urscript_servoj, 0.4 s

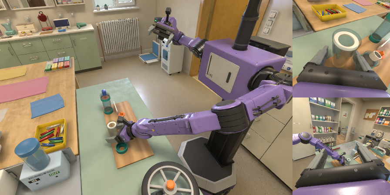R joints 146 95 70 141 106 34 -27, 409 -157 451, 62 78 -7, 75 -57 34, 94. L joints 93 15 53 67 7 6 103, 723 -3 47, 67 -55 -50, -63 -78 0, 80. Torso joints 719. Base. Camera 707 544 658, -24 -76 -60, -94 33 -4
servoj([2.5551, 1.6659, 1.2207, 2.4567, 1.8475, 0.6016, -0.4661]) # right
rq_move(0) # right
servoj([1.6309, 0.2609, 0.9285, 1.1608, 0.1198, 0.1041, 1.7904]) # left
rq_move(38) # left
set_torso([0.719])
set_base([0.000, 0.000, 0.0000])

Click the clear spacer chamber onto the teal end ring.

servoj([1.6494, 0.2681, 0.9183, 1.1808, 0.1268, 0.1115, 1.7931]) # left
rq_move(141) # left
set_base([0.000, 0.000, 0.0001])
